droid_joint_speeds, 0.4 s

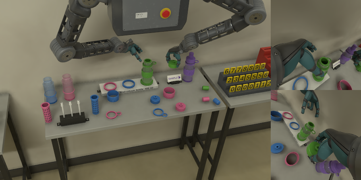R joints -36 68 -35 127 -23 -33 63, 219 -252 226, 4 -5 -100, 89 46 1, 52, tips 15 13 124, 24 80 125, 6 80 125, -10 42 56. L joints 8 30 -65 102 5 -25 73, 333 -68 236, -14 -65 -75, -97 23 -2, 90, tips 15 6 124, 24 -99 126, 6 -99 126, -10 -40 66. Torso joints 738. Base. Camera -1210 346 1213, 76 -19 -62, -23 -97 1

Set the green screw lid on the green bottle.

[0.83, 0.12, -0.49, 0.20, 1.02, 0.02, -1.12, 0.61, 0.000, 0.000, 0.000, 0.000, 0.000, 0.000, 0.000, 0.000, 0.000, 0.000, 0.000, 0.000, 0.01, -0.01, -0.08, -0.64, 0.34, 1.14, 0.18, 0.06, 0.000, 0.000, 0.000, 0.000, 0.000, 0.000, 0.000, 0.000, 0.000, 0.000, 0.000, 0.000, 0.000, 0.000, 0.000, 0.000]
